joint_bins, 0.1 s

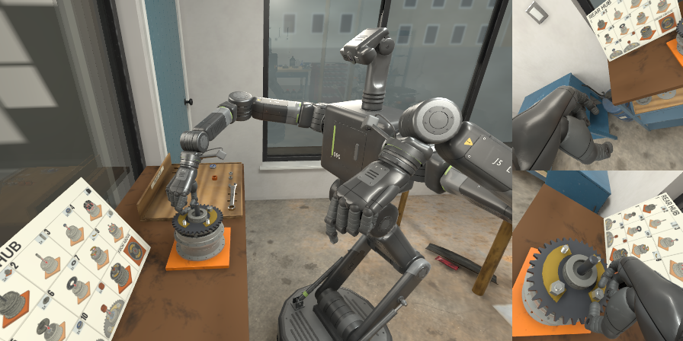R joints 100 33 -107 80 104 -42 -6, 585 -99 123, 0 1 -100, 66 75 0, 14, tips 17 26 106, 17 67 108, 6 43 74, -10 40 66, -21 39 60. L joints 77 85 -39 125 87 -92 39, 361 360 301, 0 -1 -100, -100 1 0, 33, tips 15 -14 124, 15 -80 125, 6 -43 74, -10 -40 66, -21 -39 60. Torso joints 314. Base. Camera 672 671 617, -35 -83 -43, -92 39 0

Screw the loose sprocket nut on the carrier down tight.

127 127 128 127 128 128 128 19 128 128 128 128 128 128 128 128 128 128 128 128 128 128 128 128 128 128 128 128 128 128 87 128 128 128 128 128 128 128 128 128 128 128 128 128 128 128 128 128 128 128
